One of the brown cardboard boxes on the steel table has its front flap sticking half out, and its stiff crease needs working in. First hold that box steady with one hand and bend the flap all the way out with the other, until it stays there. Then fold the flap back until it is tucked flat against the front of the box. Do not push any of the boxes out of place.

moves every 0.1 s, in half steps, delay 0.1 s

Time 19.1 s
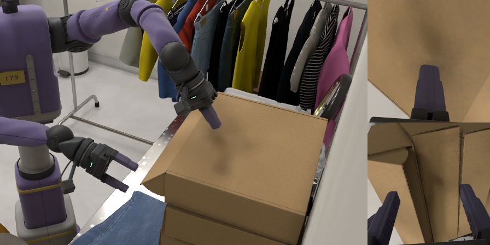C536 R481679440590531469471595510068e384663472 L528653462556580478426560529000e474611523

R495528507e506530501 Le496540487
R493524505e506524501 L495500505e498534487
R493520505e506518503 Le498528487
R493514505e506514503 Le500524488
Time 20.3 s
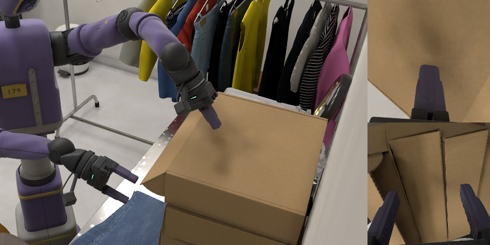C536 R481686440590531469471595510068e384671472 L528653462556580478426560529000e473618522

L493512505
L493522505
L495524505
L495518505
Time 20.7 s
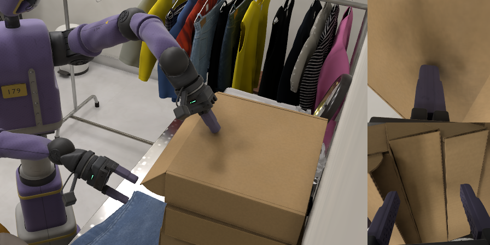C536 R481686440590531469471595510068e384671472 L528657462556580478426560529000e474619523

L495514503
hold
L498508502
hold
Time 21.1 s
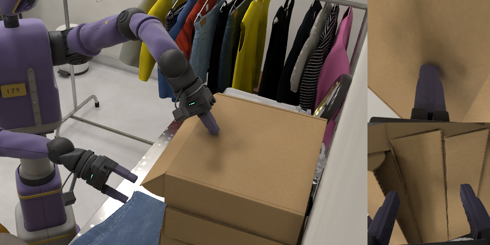C536 R481686441590531469471595510068e384671472 L528657462557579478426561529000e474619523

hold
hold
R517498497499510496500
R536500490497518493500
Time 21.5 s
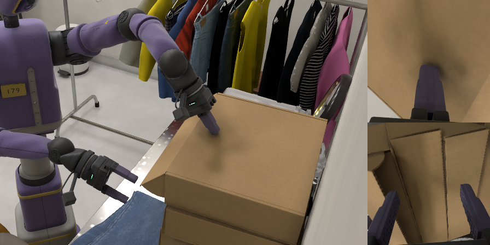C536 R482686440589530466472595511068e387671474 L528657462557579478426561529000e474619523

R536500492497518493500 L497506504
R528506503499514496500e550478540
R519506506498512498500e545460531
R505488497498508498500e526462513
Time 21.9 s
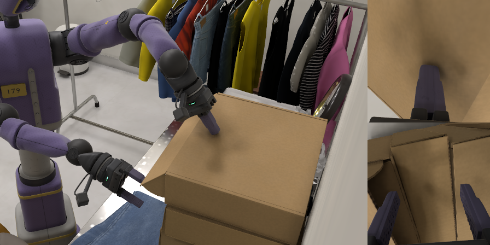C536 R490688439586527456476596512068e398666482 L528657462557579478426561529000e474620523

R491474494498504498500e499478492 L495504503
R480472507e473502471
R469462513e455508457 L495506503
R465450514
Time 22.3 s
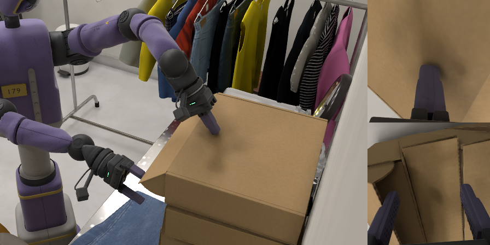C536 R488682439585526454477597512068e393665476 L528657462557579478426561529000e474619523

R471448513 L495506503
R482448509
R491448506
R495458503
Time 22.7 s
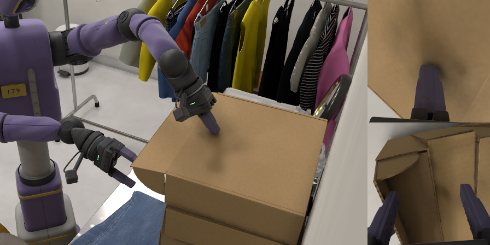C536 R484670440585526454477597512068e388660471 L528657462557579478426561529000e474619523

R497470504
R497482504
R498490502
R495498503
